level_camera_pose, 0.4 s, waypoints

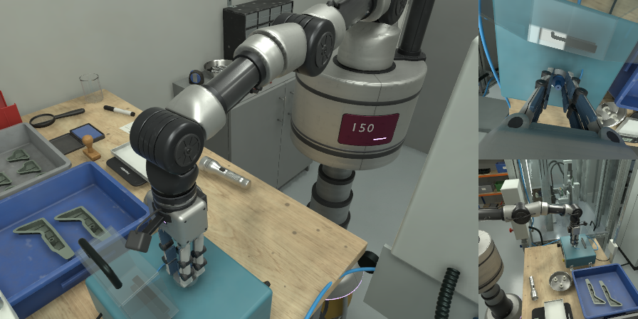R -93 508 387, 0 100 0, -72 0 69, 24. Camera 1545, 0 59 81, 100 0 0
R477627347500600500428500569024

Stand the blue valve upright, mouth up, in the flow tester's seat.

R477627347500600500428500569038
